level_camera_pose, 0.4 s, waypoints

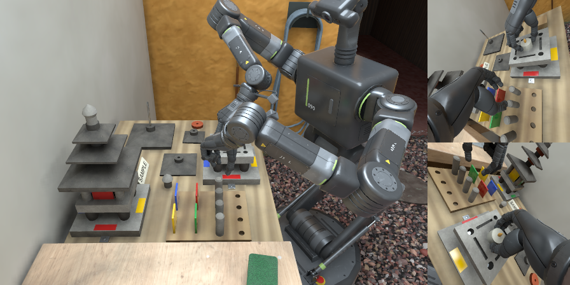R 59 592 885, -2 100 0, -86 -1 -51, 35, tips 16 21 124, 24 71 125, 6 71 125, -10 43 56, -22 42 51. L 23 549 688, 0 100 0, 60 0 -80, 36, tips 15 -21 124, 24 -71 126, 6 -72 126, -10 -40 66, -21 -39 59. Base. Camera 700, 0 56 83, 100 0 0
R515648471498600500414499449035t500500500i500500500m500500500r500500500l500500500 L506637422500600500560500420036t500500500i500500500m500500500r500500500l500500500 B500500500

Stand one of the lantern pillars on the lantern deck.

R510638479500600500414500449051t499492500i500508500m500509500r500498506l501498505 L504654429500600500571500430032t500498500i499500500m500501500r500500499 B500501500
